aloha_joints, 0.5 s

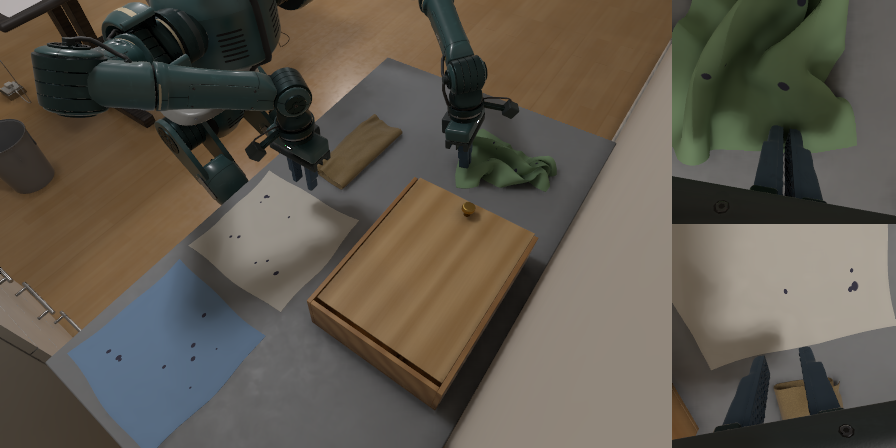R joints 129 40 -130 115 -67 68 150, 407 -183 86, -1 1 -100, -100 2 1, 28. L joints 96 15 -109 60 -84 71 54, 619 103 17, 18 1 -98, 16 -99 2, 4. Torso joints 257. Base. Camera 851 -591 739, -40 44 -80, 79 61 -6
[1.679, 0.253, -1.902, 1.048, -1.458, 1.242, 0.947, 0.04, 2.251, 0.706, -2.268, 1.999, -1.164, 1.189, 2.623, 0.26, 0.257, 0.000, 0.000, 0.000]

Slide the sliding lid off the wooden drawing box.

[1.672, 0.250, -1.903, 1.038, -1.460, 1.237, 0.942, 0.06, 2.251, 0.706, -2.268, 1.998, -1.164, 1.189, 2.622, 0.26, 0.257, 0.000, 0.000, 0.000]
